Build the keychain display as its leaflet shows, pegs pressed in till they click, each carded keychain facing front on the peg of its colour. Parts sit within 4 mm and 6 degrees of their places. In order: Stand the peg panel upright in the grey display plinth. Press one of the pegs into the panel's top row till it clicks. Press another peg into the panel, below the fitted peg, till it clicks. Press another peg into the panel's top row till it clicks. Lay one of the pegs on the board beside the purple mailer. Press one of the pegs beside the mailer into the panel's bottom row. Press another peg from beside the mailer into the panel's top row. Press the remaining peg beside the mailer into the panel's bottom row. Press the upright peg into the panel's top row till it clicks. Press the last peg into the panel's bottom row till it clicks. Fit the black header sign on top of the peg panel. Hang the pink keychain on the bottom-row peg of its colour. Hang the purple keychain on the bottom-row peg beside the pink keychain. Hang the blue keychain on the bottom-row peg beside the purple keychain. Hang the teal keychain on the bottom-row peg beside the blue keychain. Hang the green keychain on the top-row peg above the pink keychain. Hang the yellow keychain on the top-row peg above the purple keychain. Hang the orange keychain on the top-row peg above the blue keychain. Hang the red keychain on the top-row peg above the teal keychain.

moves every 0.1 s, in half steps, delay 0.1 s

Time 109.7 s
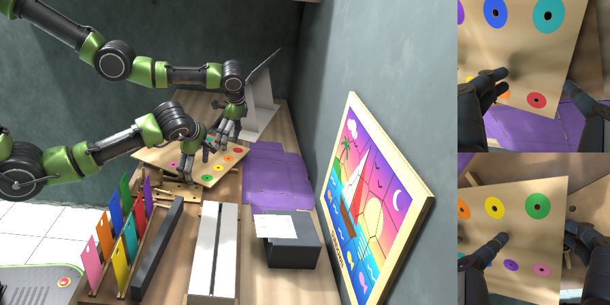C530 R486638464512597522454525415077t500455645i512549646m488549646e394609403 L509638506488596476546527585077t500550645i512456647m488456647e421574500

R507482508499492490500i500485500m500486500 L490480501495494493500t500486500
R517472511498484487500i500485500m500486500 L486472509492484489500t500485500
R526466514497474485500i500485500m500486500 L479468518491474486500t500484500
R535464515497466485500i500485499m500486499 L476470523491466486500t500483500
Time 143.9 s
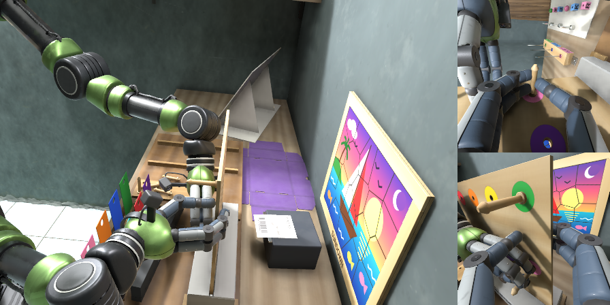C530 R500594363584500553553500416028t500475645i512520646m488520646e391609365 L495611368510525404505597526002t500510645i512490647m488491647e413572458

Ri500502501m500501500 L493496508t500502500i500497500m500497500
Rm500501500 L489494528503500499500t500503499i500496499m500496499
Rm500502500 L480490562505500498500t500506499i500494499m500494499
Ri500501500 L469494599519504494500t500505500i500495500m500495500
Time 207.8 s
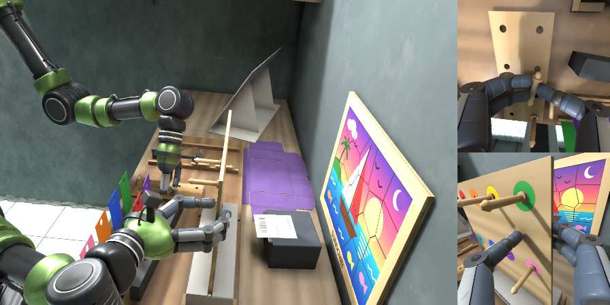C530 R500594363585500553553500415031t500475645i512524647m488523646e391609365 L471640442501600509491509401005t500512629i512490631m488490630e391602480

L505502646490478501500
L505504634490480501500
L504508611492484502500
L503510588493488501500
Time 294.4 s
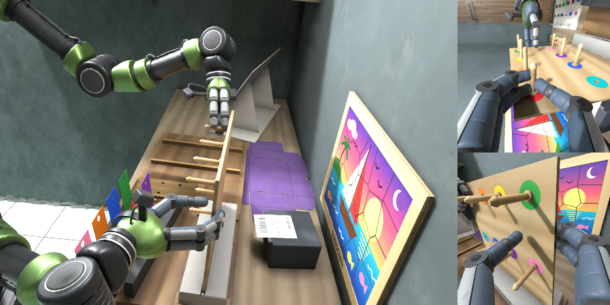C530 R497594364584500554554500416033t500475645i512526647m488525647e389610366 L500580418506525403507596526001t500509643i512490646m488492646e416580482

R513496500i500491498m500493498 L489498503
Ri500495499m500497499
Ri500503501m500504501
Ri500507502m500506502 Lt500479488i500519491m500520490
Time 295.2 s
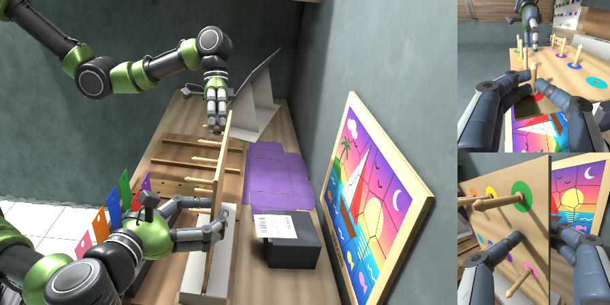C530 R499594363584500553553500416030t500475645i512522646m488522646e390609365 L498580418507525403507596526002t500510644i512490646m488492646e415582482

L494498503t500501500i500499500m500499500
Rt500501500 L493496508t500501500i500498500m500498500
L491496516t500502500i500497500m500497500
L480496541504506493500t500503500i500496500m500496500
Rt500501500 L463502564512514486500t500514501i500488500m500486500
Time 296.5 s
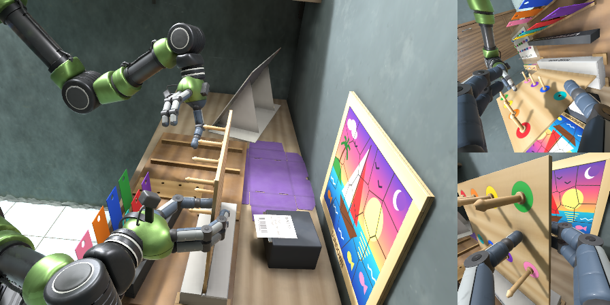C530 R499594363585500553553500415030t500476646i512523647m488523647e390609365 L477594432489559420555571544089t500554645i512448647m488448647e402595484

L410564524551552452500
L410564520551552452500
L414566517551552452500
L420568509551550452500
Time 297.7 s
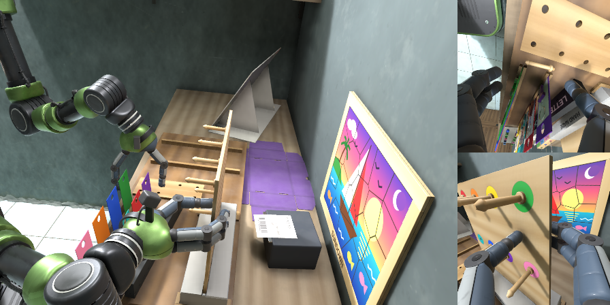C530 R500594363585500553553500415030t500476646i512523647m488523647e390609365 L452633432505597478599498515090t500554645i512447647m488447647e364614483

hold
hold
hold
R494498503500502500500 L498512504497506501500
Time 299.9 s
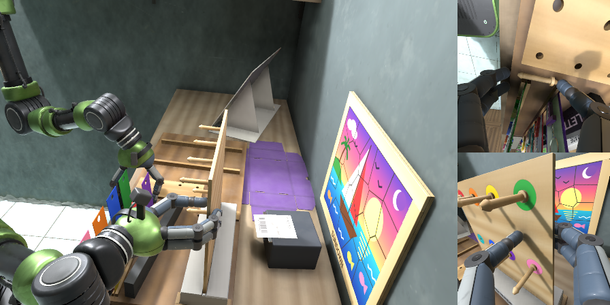C530 R497594364586500550550500414030t500476646i512523647m488523647e386611367 L450643432505597475599498511067t500542645i512459647m488458647e359616486

L490500501
Lt500496500i500503500m500502500
Lt500496500m500502500
L499498502500500500500t500499500i500501500m500501500
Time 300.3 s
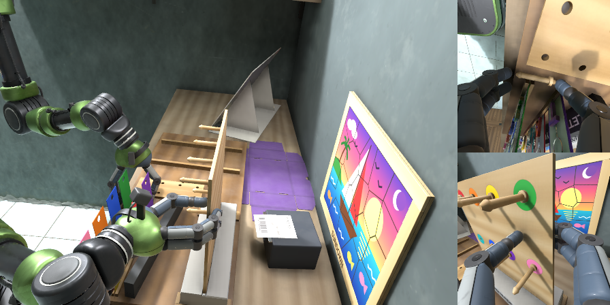C530 R497594364586500550550500414030t500476646i512523647m488523647e386611367 L449643432506597474599497513061t500539645i512462647m488461647e357616487

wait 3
Lt500499501i500502500m500502500
L498498504501500498500t500498500
Lt500496500i500503500m500503500
Li500503499m500503499
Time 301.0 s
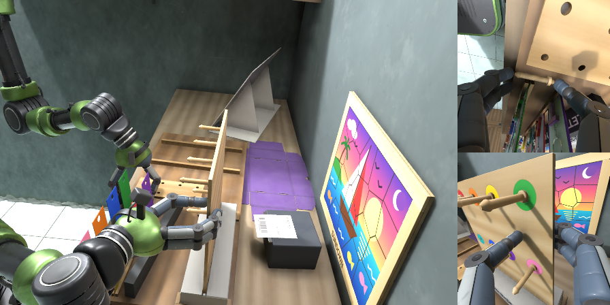C530 R497594364586500550550500414030t500476646i512523647m488523647e386611367 L449643432506597475599497513057t500537646i512464647m488463647e358616487

L499500502t500496499i500503499m500503499
Li500503500m500503500
Li500503500m500502500
Li500504500
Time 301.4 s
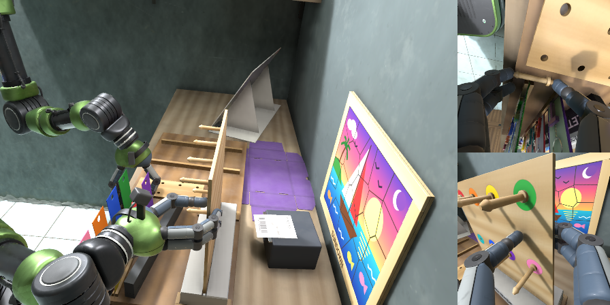C530 R497594364586500550550500414030t500476646i512523647m488523647e386611367 L449643432506597475599497512052t500535645i512465647m488467646e357616487

Lt500498500
Lt500500501i500502500m500499500
hold
hold
L497496501
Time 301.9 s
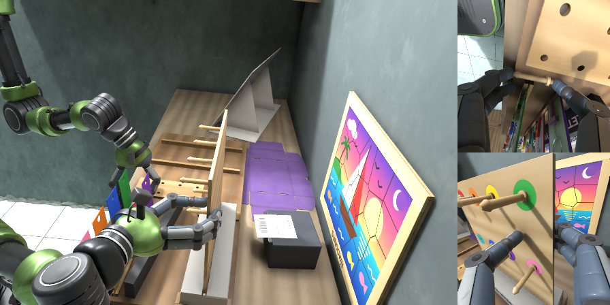C530 R497594364586500550550500414030t500476646i512523647m488523647e386611367 L449643432507597475599497512052t500535646i512464647m488467646e357616487

L497492501
L498484504
L500474509
L503468529500502500500
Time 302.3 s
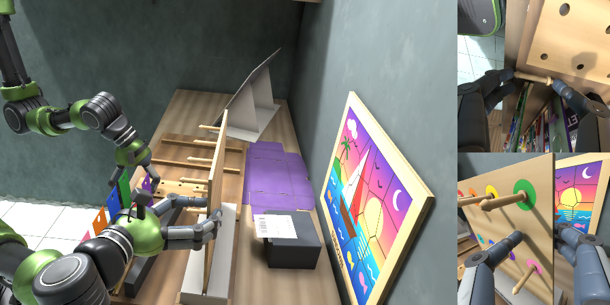C530 R497594364586500550550500414030t500476646i512523647m488523647e386611367 L449642432506597475599497512053t500535646i512465647m488466646e358616486

L508466552502502501500
L525474580511502501500
L543486598517502502500
L562494604521504502500
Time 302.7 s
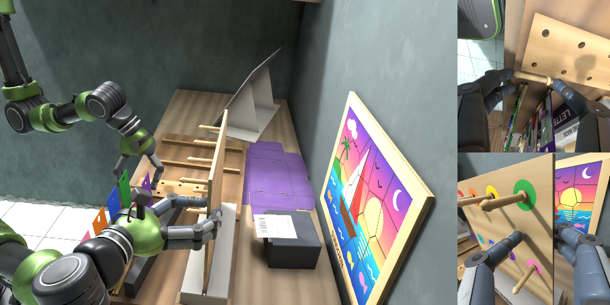C530 R497594364586500550550500414030t500476646i512523647m488523647e386611367 L451637440506597477599497511053t500535646i512465647m488466646e358616487

L575496602520504504500
L585496596519504503500
L593494589517502502500
L598492584517502502500
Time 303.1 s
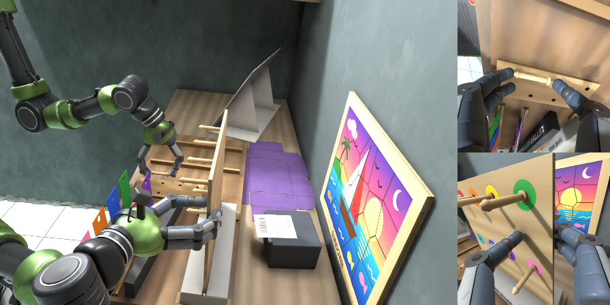C530 R497594364586500550550500414030t500476646i512523647m488523647e386611367 L463637456503599488600498509053t500535646i512465647m488466646e366614487

L600492581515502501500
L600494581515502501500
L592498577513502500500
L569508562
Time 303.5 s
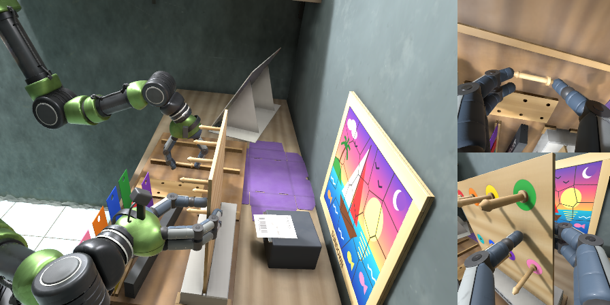C530 R497594364586500550550500414030t500476646i512523647m488523647e386611367 L479636469501600496600499508053t500535646i512465647m488466646e379610487

L543518542
L520518522503500499500
hold
hold
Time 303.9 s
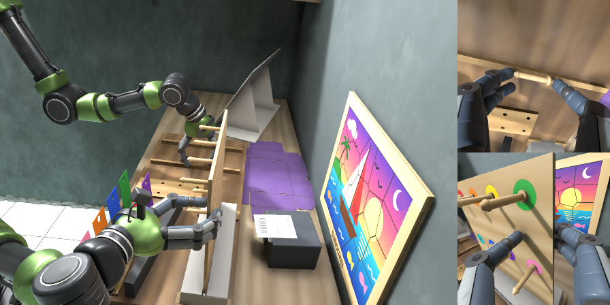C530 R497594364586500550550500414030t500476646i512523647m488523647e386611367 L487638475501600499600499507053t500535646i512465647m488466646e386606489

hold
hold
L497500501501500498500
L497502501500500496500
hold
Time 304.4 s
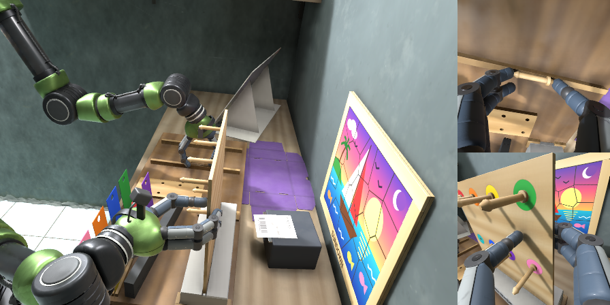C530 R497594364586500550550500414030t500476646i512523647m488523647e386611367 L487639475502600500600498507053t500535646i512465647m488466646e386606489

hold
L497504501
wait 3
L499498502
hold
hold
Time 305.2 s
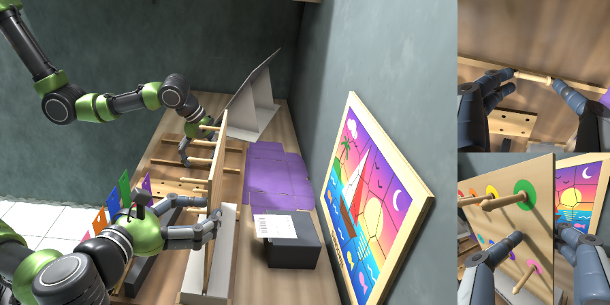C530 R497594364586500550550500414030t500476646i512523647m488523647e386611367 L487639475503600500600497507053t500535646i512465646m488466646e386607489

hold
Li500502500
Lt500499500i500501500
Lt500501500i500499500m500499500
Lt500503500i500497500m500497500
L497500501t500504500i500496500m500496500
Li500497500m500497500
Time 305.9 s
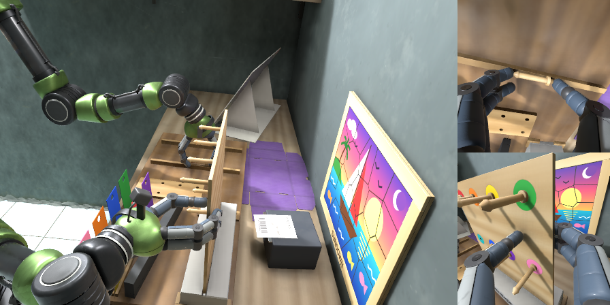C530 R497594364586500550550500414030t500476646i512523647m488523647e386611367 L487639475503600500600497507055t500536646i512464647m488466646e386607489

Li500497500
hold
Li500497500
Li500497500
L496502503
Li500496500
hold
Li500496501
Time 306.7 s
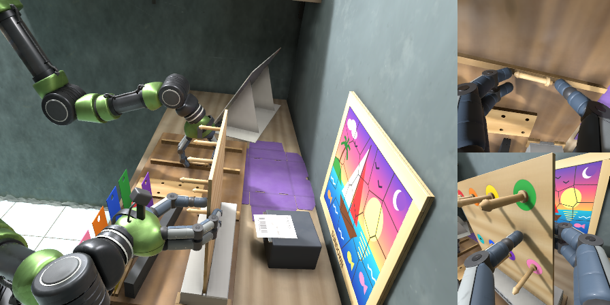C530 R497594364586500550550500414030t500476646i512523647m488523647e386611367 L487639475503600500600497507060t500539646i512462646m488463646e386607489

hold
hold
L497502501
Li500495501
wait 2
L496494503
L496484503i500495501
L496468503
L497458501i500502500m500499500
L497464501i500504499
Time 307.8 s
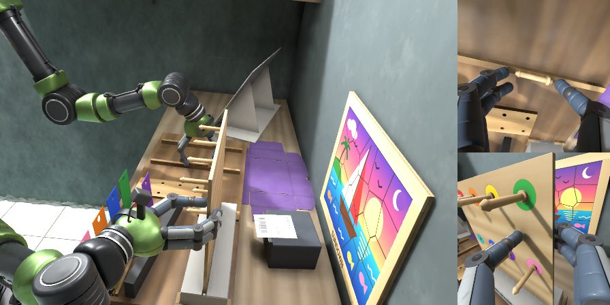C530 R497594364586500550550500414030t500476646i512523647m488523647e386611367 L487637476503600500600497507062t500539646i512457647m488463646e386607489

L497478501
Li500503499
hold
Li500501500
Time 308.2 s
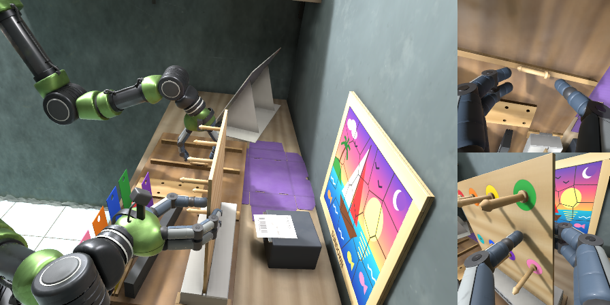C530 R497594364586500550550500414030t500476646i512523647m488523647e386611367 L487633475503600500600497507061t500539646i512461646m488462646e387606488

hold
L499498502498488499500t500492499i500508500m500508500
L498496504496468498500t500488499i500512500m500512500
L498496504495446497500t500488499i500512500m500512500
L495496504493434496500t500488500i500512500m500512500
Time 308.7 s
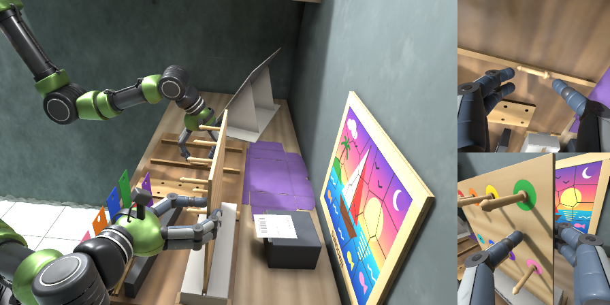C530 R497594364586500550550500414030t500476646i512523647m488523647e386611367 L487633476503600499599497513048t500533645i512467646m488468646e387606488

L495496504493428496500t500489500i500512500m500511500
L495496504493426496500t500499500i500501500m500501500
L495496504493426496500t500497499i500503499m500503499
L497496505493426496500t500498500i500501500m500501500
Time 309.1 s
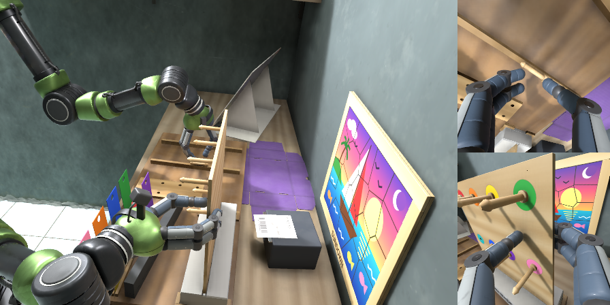C530 R497594364586500550550500414030t500476646i512523647m488523647e386611367 L487633476506600497588496548024t500521645i512480647m488480646e388605486

L497496505493426496500t500496500i500504500m500503500
L495496504496426495500
L496496503496426495500m500502500
L496496503496426495500t500499500m500501500
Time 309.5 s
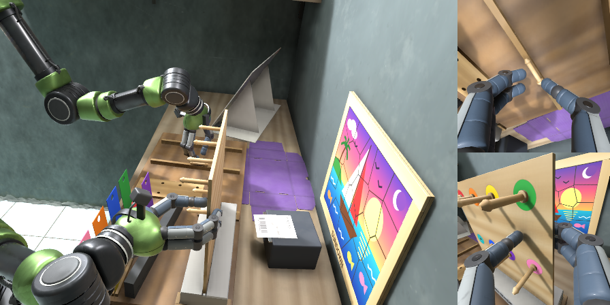C530 R497594364586500550550500414030t500476646i512523647m488523647e386611367 L486632476509599496561497579021t500519645i512482646m488481646e390604484

L495498504493428496500t500498500i500502500m500502500
L495502504493430496500t500500501i500501500m500500501
L496508503495444497500t500498500i500502500m500502500
L499518502498464499500t500499500i500501500m500501500
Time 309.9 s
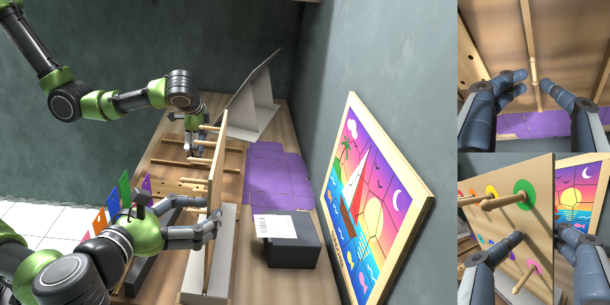C530 R497594364586500550550500414030t500476646i512523647m488523647e386611367 L486632477513599497526499597018t500518645i512483646m488483646e394601482

L500520500500482500500t500497499i500502500m500503499
Lt500500501i500500501m500501500
Lt500501500
Li500499500
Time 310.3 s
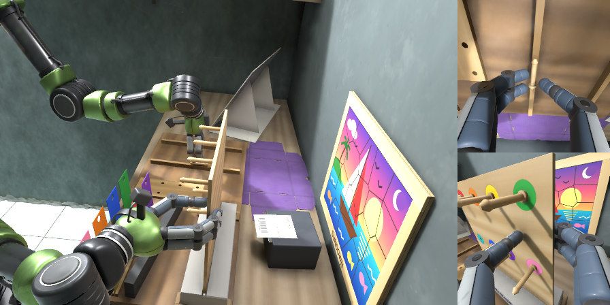C530 R497594364586500550550500414030t500476646i512523647m488523647e386611367 L486635477514599499510500600015t500516645i512485646m488484646e396600482

hold
hold
L499510502i500501500
L502522501500498500500t500497499i500503499m500502499
L502528501t500501500i500501500m500499500
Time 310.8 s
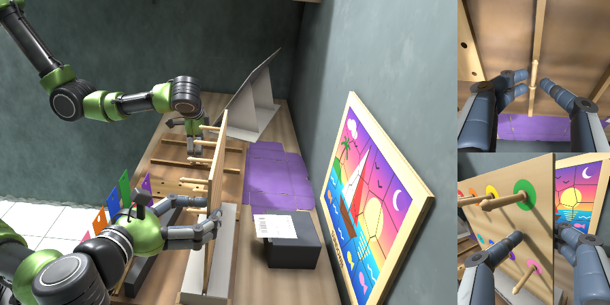C530 R497594364586500550550500414030t500476646i512523647m488523647e386611367 L486635477514599499510500600016t500517645i512484647m488484646e396600482

L502524501t500498499i500502499m500502499
L500516500m500502500
Lt500498500
hold
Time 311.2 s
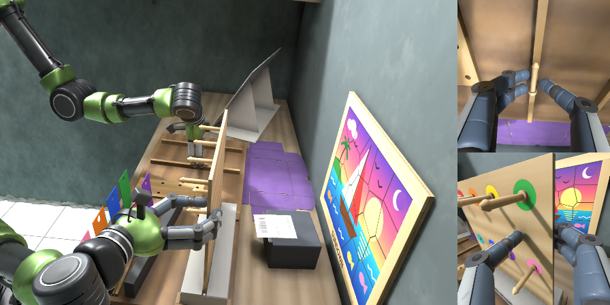C530 R497594364586500550550500414030t500476646i512523647m488523647e386611367 L487640477514599499509500600013t500516644i512486646m488485646e396600482

hold
Lt500502501i500498501m500498501
hold
Lt500497501i500503501m500504501
Lm500505500
Lt500495500i500505500m500506500
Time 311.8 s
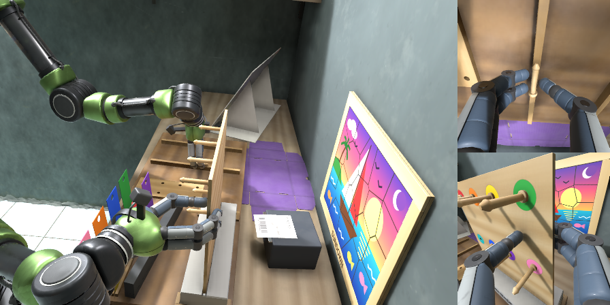C530 R497594364586500550550500414030t500476646i512523647m488523647e386611367 L487640476514599499509500600013t500516645i512485647m488486647e395600482

Lt500494500i500505500m500506500
Lt500499500i500505500m500506500
Lt500497499i500502499m500503499
Lt500494497i500504498m500505497
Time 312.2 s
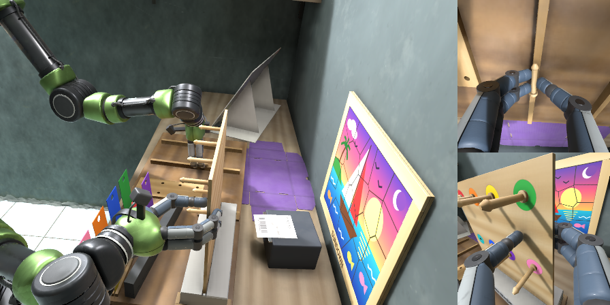C530 R497594364586500550550500414030t500476646i512523647m488523647e386611367 L487640476514599499509500600005t500512646i512489647m488491648e395600482

Lt500492496i500504497
L499494502t500491496i500506497m500506497
L497488501t500492497i500506498
L498472495493502501500m500507497
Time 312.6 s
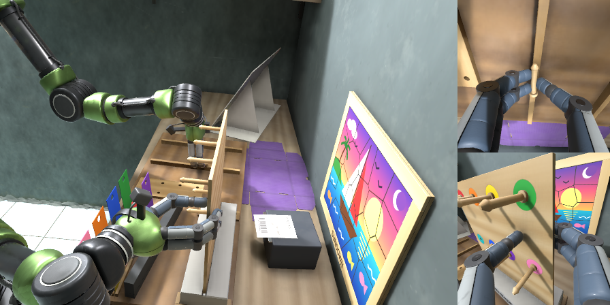C530 R497594364586500550550500414030t500476646i512523647m488523647e386611367 L487640476514599499509500600004t500511645i512490646m488491647e395600482

L497456480484502500500
L499446459468502501500
L500446432451504503500
L500450411436504504500
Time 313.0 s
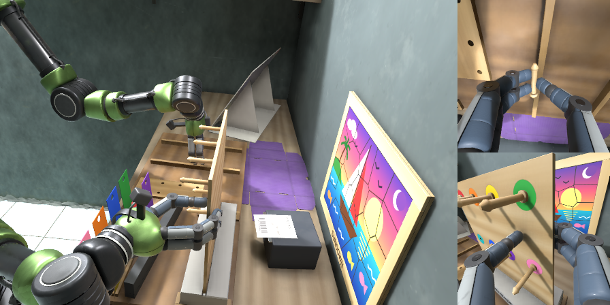C530 R497594364586500550550500414030t500476646i512523647m488523647e386611367 L487635474513599492510507599004t500511645i512490647m488491647e396599482

L502452399427504504500
L501454394424504507500
L500452391422504506500
L500450391423502508500
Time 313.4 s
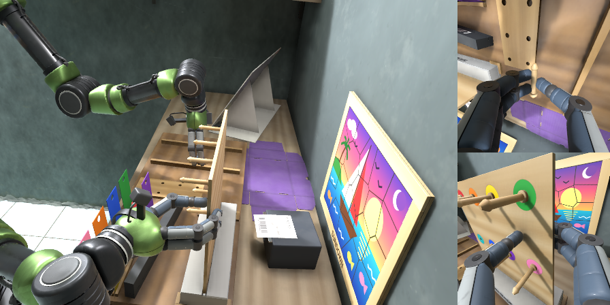C530 R497594364586500550550500414030t500476646i512523647m488523647e386611367 L487627458511590458511541591004t500511645i512490647m488491647e399597483

L501450389423502508500
L502450387422500510500
L500450386422500510500
L504452391424500511500
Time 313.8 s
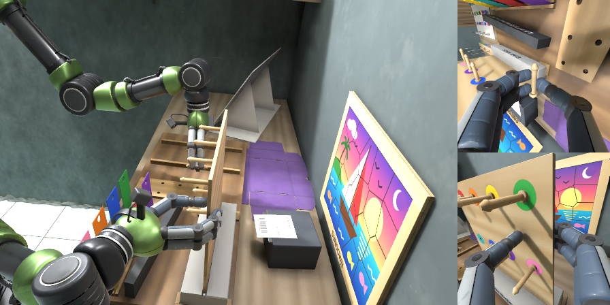C530 R497594364586500550550500414030t500476646i512523647m488523647e386611367 L488619439506566425509574566004t500511645i512490647m488491647e402595485

L512454397428498511500
L524462418442498510500
L536476447
L535488473
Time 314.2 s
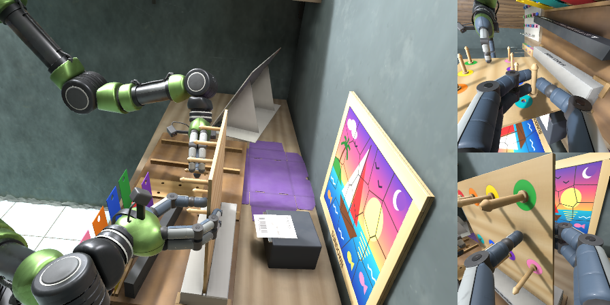C530 R497594364586500550550500414030t500476646i512523647m488523647e386611367 L489611422503533406504594533004t500511645i512490647m488491647e404594485

L523496492493500501500
hold
hold
hold
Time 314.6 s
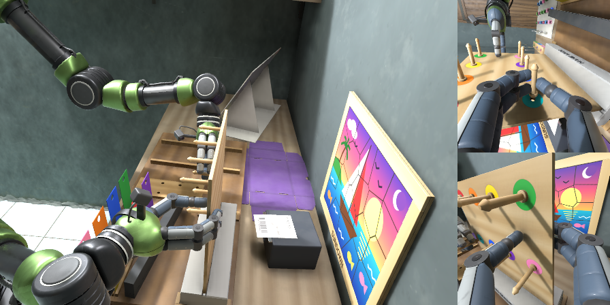C530 R497594364586500550550500414030t500476646i512523647m488523647e386611367 L494610418503526403502597526004t500511645i512490647m488491647e407590484

L497498501
L497498501501500498500
L499498502501502494500
L501500503499504488500
L504500502
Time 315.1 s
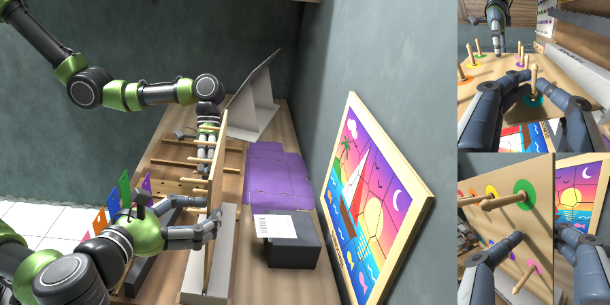C530 R497594364586500550550500414030t500476646i512523647m488523647e386611367 L494610418503526403504597526004t500511645i512490647m488491647e407590484

L504500500499504493500
L506498501
L506498501
hold
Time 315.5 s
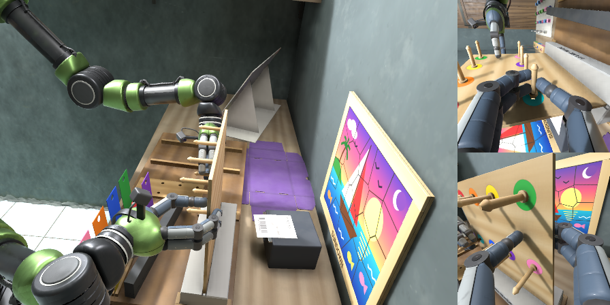C530 R497594364586500550550500414030t500476646i512523647m488523647e386611367 L495610418502525403508596525004t500511645i512490647m488491647e408589484

L504498502
hold
Rm500499499
Ri500499499
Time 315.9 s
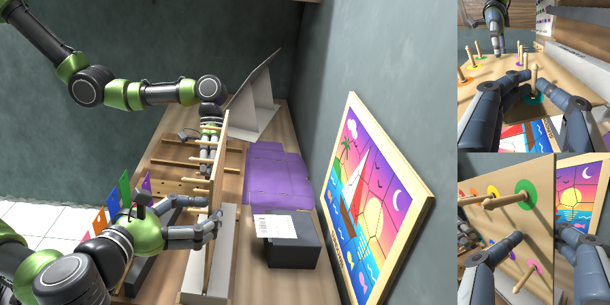C530 R497594364586500550550500414030t500476646i512524647m488524647e386611367 L496610418501525403508596525004t500511645i512490647m488491647e409589484

hold
Rm500498500 L499496502
hold
Lt500491497i500509497m500509497
Li500509496
L499496502499500502500t500490496
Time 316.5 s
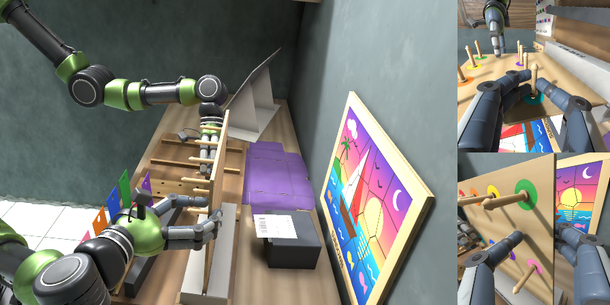C530 R497594364586500550550500414030t500476646i512523646m488524647e386611367 L496610418501525403508596525003t500511646i512490647m488491647e409588484

Rm500498499 Lm500509496
L502496501
hold
L504498502
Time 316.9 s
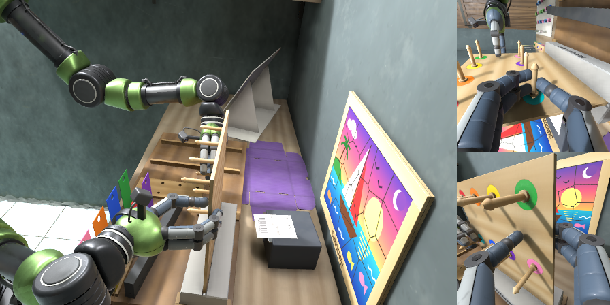C530 R497594364586500550550500414030t500476646i512523646m488523647e386611367 L496610418501525403507596525003t500511646i512490647m488492647e409588484

Ri500498500 L504498502
Rm500497500
hold
hold
Ri500497499m500496499 L502498501501498498500t500484492i500513494m500513494
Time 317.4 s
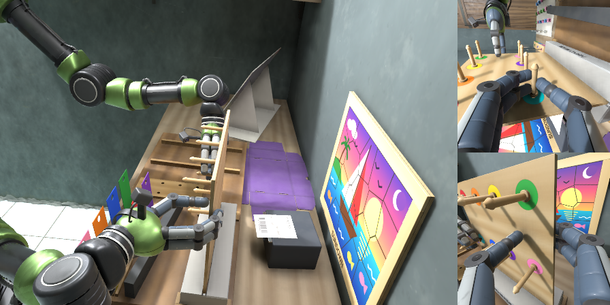C530 R497594364586500551551500414031t500476646i512524647m488524647e387611367 L496610418501525403507597525003t500511646i512490646m488491647e410587484

R495498502 L502498501499496497500t500476487i500519490m500520490
R493498501 L504498502t500476487i500520490
R490498501i500497499 L506496501
L509496500m500521489
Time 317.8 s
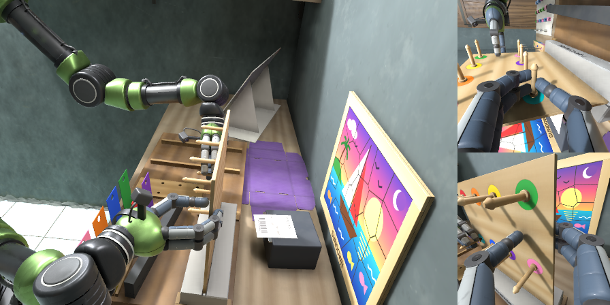C530 R497594364586500551551500414030t500476646i512524647m488524647e387611367 L496610418502525403508596525002t500510645i512491646m488492647e409588484

R487498502i500496499m500496498 L512496499
L512496499
R487498502 L512496502
L512496502
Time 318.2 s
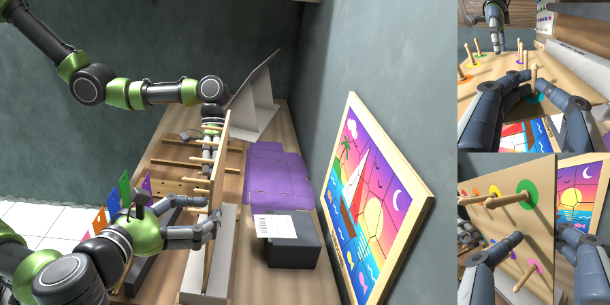C530 R496594364586500551551500414031t500476646i512524647m488524647e386611367 L497610418502525403508597525002t500510645i512491646m488492647e410587483

Rm500495499
Rm500494498
Ri500494498
R495498502m500493498 L505496503
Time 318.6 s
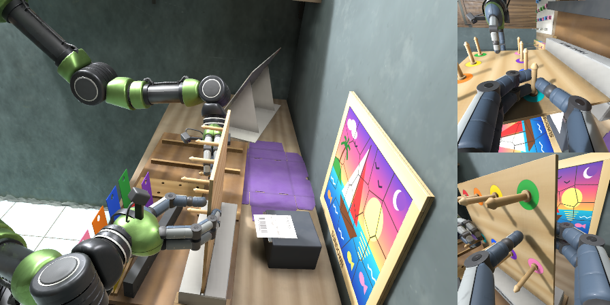C530 R496594364586500551551500414031t500476646i512525647m488525647e386611367 L498610418502525403508596525002t500510645i512491646m488492647e411586483

R499498502i500493498 L503496504t500476487i500519491m500520490
R502498501m500493498 L498496504
R502498501m500493499 L495496502
L495496502
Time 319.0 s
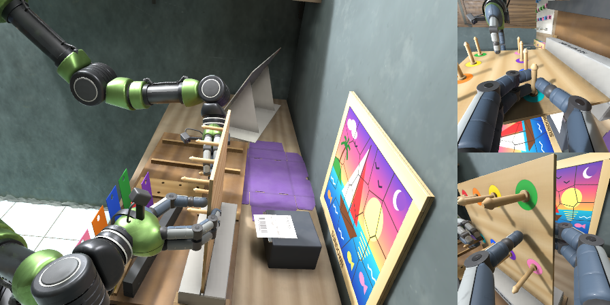C530 R496594364586500551551500414028t500476646i512522646m488522646e386611367 L498610418502525403508596525002t500510645i512491646m488492647e410587483

R499498502
Rm500498500
Ri500499500m500499500
Rm500500499
Ri500501500m500501500
R498496495t500499500i500502500m500502500 Lt500487494i500510496m500510496
